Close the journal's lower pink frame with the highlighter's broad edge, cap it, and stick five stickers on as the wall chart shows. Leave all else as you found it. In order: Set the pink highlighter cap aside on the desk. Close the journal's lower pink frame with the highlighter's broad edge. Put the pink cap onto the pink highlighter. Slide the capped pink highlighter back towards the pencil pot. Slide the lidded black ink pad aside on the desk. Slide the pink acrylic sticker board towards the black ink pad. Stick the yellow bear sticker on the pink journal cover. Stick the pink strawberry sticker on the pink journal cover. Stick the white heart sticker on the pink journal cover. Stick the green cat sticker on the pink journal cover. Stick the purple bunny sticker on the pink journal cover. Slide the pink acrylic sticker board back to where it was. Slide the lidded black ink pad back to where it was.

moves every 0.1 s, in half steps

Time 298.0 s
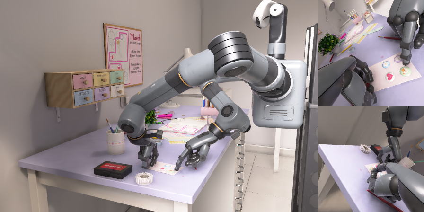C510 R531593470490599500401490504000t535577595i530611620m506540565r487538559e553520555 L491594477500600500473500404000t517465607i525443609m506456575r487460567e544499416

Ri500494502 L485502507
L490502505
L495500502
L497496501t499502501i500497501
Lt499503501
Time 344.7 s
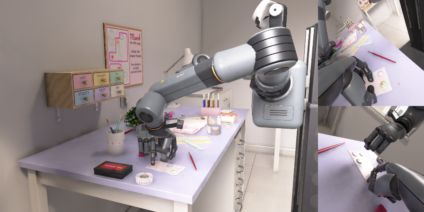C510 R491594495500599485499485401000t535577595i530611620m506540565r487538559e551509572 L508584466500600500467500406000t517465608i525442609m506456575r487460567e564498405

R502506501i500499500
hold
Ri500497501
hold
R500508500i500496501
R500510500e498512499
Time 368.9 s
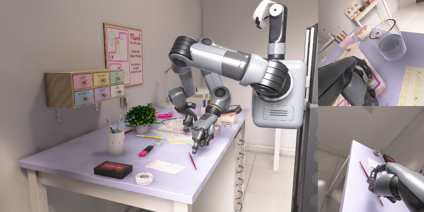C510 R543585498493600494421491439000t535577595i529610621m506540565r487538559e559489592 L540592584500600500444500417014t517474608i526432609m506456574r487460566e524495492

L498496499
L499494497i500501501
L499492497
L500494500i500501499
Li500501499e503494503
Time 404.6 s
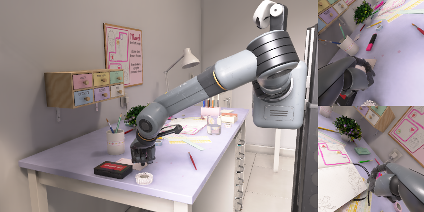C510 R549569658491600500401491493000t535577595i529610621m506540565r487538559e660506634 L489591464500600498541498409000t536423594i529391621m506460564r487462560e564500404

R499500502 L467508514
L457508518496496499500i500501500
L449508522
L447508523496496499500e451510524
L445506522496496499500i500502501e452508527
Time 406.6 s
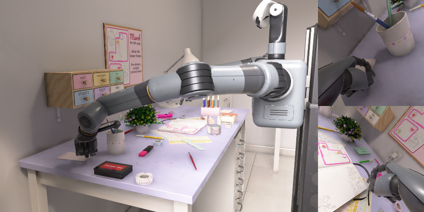C510 R549569658491600500401491493000t535577595i529610621m506540565r487538559e660506634 L434592487498600503556504417000t536423594i530390621m506460564r487462560e525517436

L449510517501492503500
L449510517501492503500
L451510516501494503500
L456510516501496503500
L465510513500496500500
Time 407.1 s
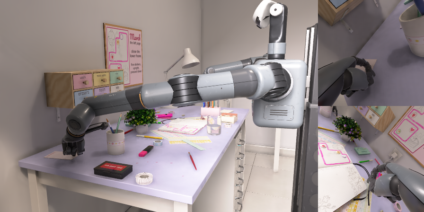C510 R549569658491600500401491493000t535577595i529610621m506540565r487538559e660506634 L421593492495600507560509420000t536423594i529390621m506460564r487462560e519525452

L478510509500496500500
hold
hold
hold
hold
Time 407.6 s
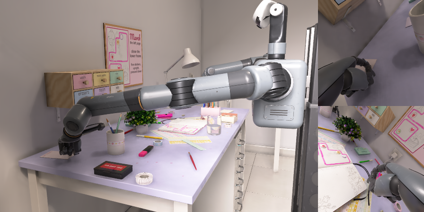C510 R549569658491600500401491493000t535577595i529610621m506540565r487538559e660506634 L418593493494599508561510421000t536423594i530390621m506460564r487462560e518527458

L500496500
L501484498
R498500499 L505478493496502499500
L514476486497504497500i500499500
L527468474495506496500e510464450
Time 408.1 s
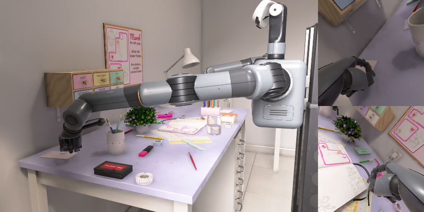C510 R549569659491600499401491493000t535577595i529610621m506540565r487538559e660506634 L420589491496600506559507420000t536423594i529391621m506460564r487462560e519524453

Re498498499 L537462463495508496500i500499499e519454432
L550464452495510496500e526458422
L559472445497512497500e534464419
L563478438499512497500e542468420
L569490434499512497500e545474425
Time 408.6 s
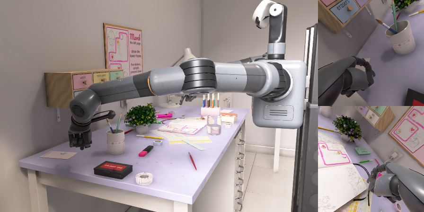C510 R549569658491600499401491493000t535577595i529610621m506540565r487538559e660505634 L435581477498600502551503414000t536423594i529390620m506460564r487462560e527513432

L572494433499514497500
L572494433499514497500
R502500501 L570496432499512497500
L569494434499512497500
L566496437499512497500
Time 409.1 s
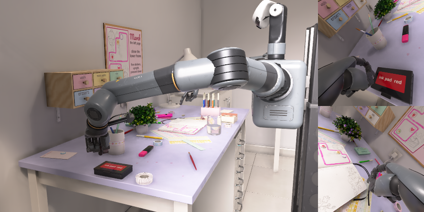C510 R549569658491600499401491493000t535577595i529610621m506540565r487538559e660505634 L455580459498600501541501409000t536423594i529390620m506460564r487462560e543507415

L560496441499512497500
L546496457499510497500
L529498472499506497500
L514498486
hold
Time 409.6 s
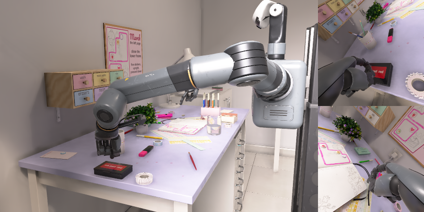C510 R549569659491600499401491493000t535577595i529610621m506540565r487538559e660505634 L464579450500600500535500406000t536423594i529390620m506460564r487462560e551504409

hold
hold
R498500499 L501512498
L503524499
L503532499
L502532501
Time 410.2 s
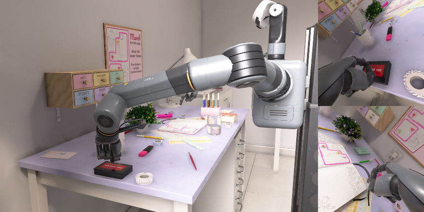C510 R549569658491600500401491493000t535577595i529610621m506540565r487538559e660505634 L464583450500600500536500407000t536423594i529390620m506460564r487462560e551506410

L502526501
L500516500
hold
Li500501501
R500500500 Le494496504
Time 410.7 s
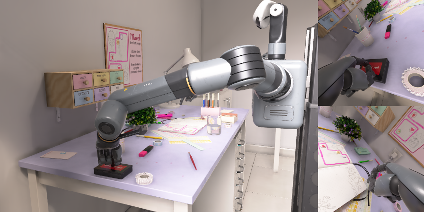C510 R549569658491600500401491493000t535577595i529610621m506540565r487538559e660505634 L464586450499600501536501407000t536423594i530389620m506460564r487462560e550507410

hold
hold
hold
L502508505
L505506510
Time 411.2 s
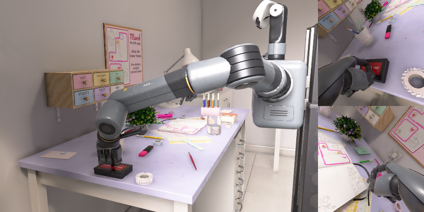C510 R549569658491600500401491493000t535577595i529610621m506540565r487538559e660505634 L464587451499600501536501407000t536423594i530389620m506460564r487462560e550506410

L507506515
L511506523498502499500i500502501
L514506526
L515506529
L514506531
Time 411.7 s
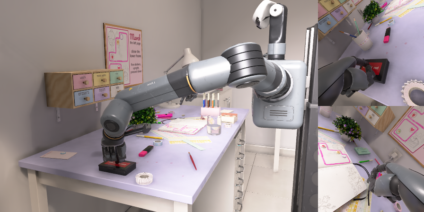C510 R549569658491600500401491493000t535577595i529610621m506540565r487538559e660505634 L467587458499600501535501406000t536423594i530390621m506460564r487462560e550505410

R498500499 L515506529
L515506529
L514506526
L510506519i500501500
L506506513
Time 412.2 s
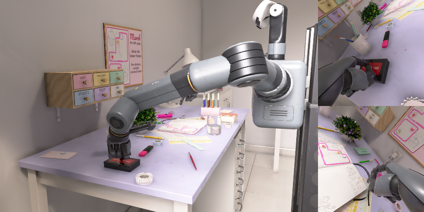C510 R549569658491600500401491493000t535577595i529610621m506540565r487538559e660505634 L470587464499600501535501406000t536423594i530390621m506460564r487462560e551505410

Li500502500
hold
hold
L503494499i500503501
L503482499
L501472498498500499500i500501501
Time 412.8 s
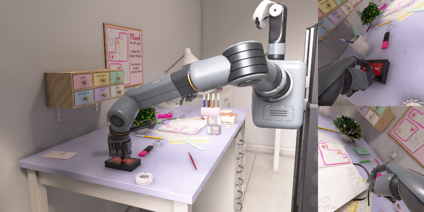C510 R549569658491600500401491493000t535577595i529610621m506540565r487538559e660505634 L470585465500600501535501406000t536423594i529392621m506460564r487462560e552504409

L503466497i500499500
L514454490i500498500
L524442481500502500500
L539436470500506500500
L555438461501510498500
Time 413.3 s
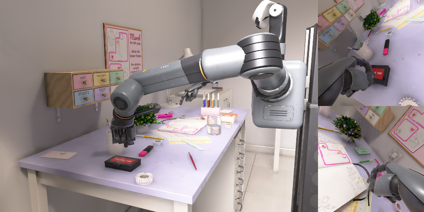C510 R549569658491600499401491493000t535577595i529610621m506540565r487538559e660505634 L475572460499600500533500406000t536423594i530390621m506460564r487462560e560500406

L563446455501512498500
L563452457501512498500
L548464467499510497500
L531476479499508497500
L514488490
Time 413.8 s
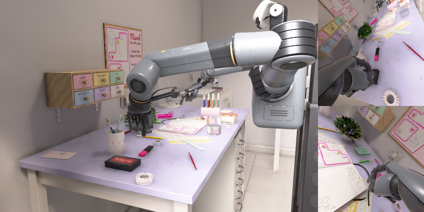C510 R549568658491600499401491493000t535577595i529610621m506540565r487538559e660505634 L490560451500600500524500403000t536423594i530390621m506460564r487462560e575495403

hold
R502500501
L500502500500500500500
hold
hold
R498500499 L501500498
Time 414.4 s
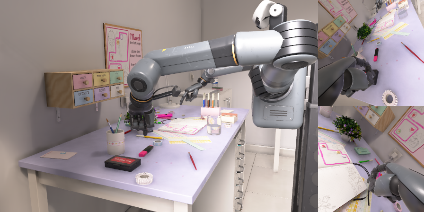C510 R549569659491600499401491493000t535577595i529610621m506540565r487538559e660505634 L490560451500600500524500403000t536423594i530390621m506460564r487462560e575495403

hold
hold
hold
hold
hold
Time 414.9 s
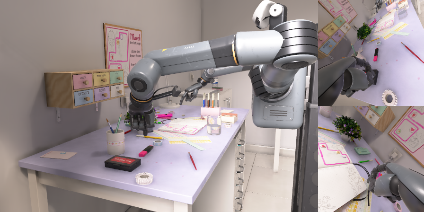C510 R549569658491600500401491493000t535577595i529610621m506540565r487538559e660505634 L490560450500600500524500403000t536423594i530390621m506460564r487462560e575495403

hold
hold
hold
hold
hold
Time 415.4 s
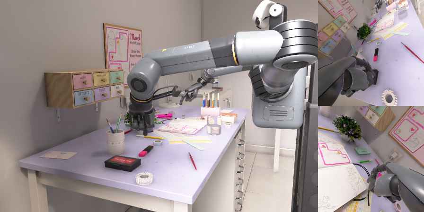C510 R549569658491600500401491493000t535577595i529610621m506540565r487538559e660505634 L490560450500600500524500403000t536423594i530390621m506460564r487462560e575495403

done
